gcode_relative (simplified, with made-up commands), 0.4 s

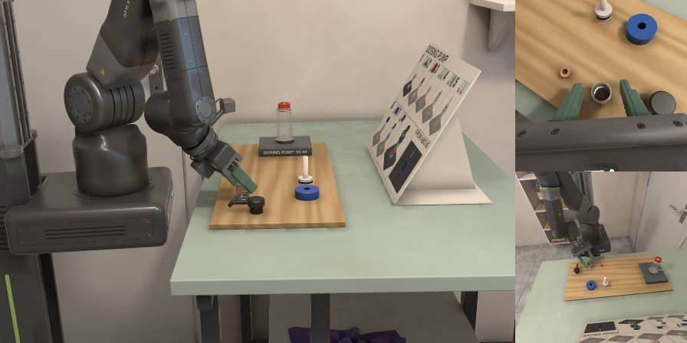R 321 -41 47, 56 34 -75, 51 -86 0, 50. Camera 279 -1280 475, 6 95 -31, 100 -7 -3

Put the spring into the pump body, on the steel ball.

G91 G1 X-0.1 Y0.6 Z-0.4 A-0.3 B0.0 C0.0 S20.4
